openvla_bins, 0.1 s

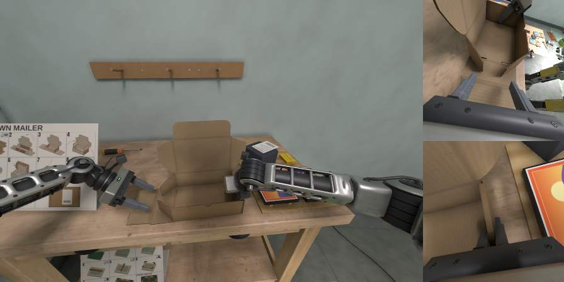R 90 186 551, -7 50 86, 99 -5 11, 9. L -220 191 497, 76 52 38, 13 46 -88, 72. Base. Camera 1330, 0 -88 -47

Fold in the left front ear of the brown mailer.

128 128 128 128 128 128 0 130 128 129 128 128 128 167 128 128 128
